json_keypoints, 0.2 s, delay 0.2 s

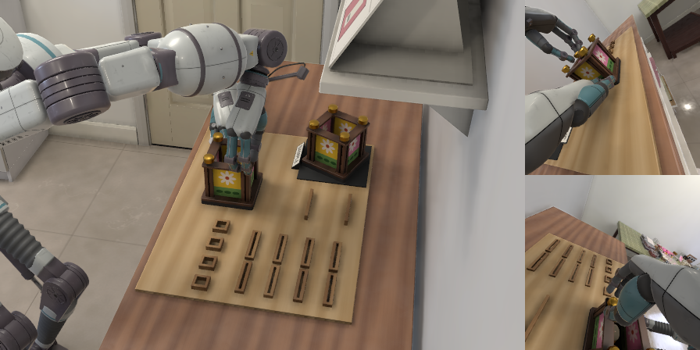R 695 234 142, 2 -3 -100, 5 -100 3, 29, tips 21 33 153, 34 83 155, 9 83 155. L 545 412 1, 18 5 -98, -65 75 -8, 35, tips 73 -128 92, 38 -177 119, 6 -190 126. Base. Camera 1351 -858 1114, -39 68 -62, 87 49 0
{"right": {"points": [692.0, 238.1, 261.6, 693.6, 258.7, 140.9, 695.9, 209.7, 142.5], "thumb": [21.2, 33.2, 153.2], "index": [33.9, 82.6, 154.9], "middle": [9.1, 82.8, 154.7]}, "left": {"points": [523.0, 405.8, 118.7, 526.6, 433.1, -1.4, 562.8, 391.4, 3.1], "thumb": [72.9, -127.6, 92.1], "index": [37.6, -177.1, 119.3], "middle": [6.1, -189.5, 125.7]}, "base": [0.0, 0.0, 0.000]}

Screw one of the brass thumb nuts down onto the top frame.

{"right": {"points": [690.8, 240.3, 292.3, 685.1, 259.7, 171.5, 702.8, 213.9, 173.3], "thumb": [21.1, 32.7, 153.9], "index": [33.5, 82.8, 154.4], "middle": [9.2, 82.7, 154.7]}, "left": {"points": [526.8, 400.4, 124.1, 530.2, 427.8, 5.8, 555.7, 398.3, 6.1], "thumb": [73.3, -127.5, 92.0], "index": [41.8, -174.5, 122.2], "middle": [6.2, -180.6, 135.4]}, "base": [-0.1, 0.1, 0.000]}
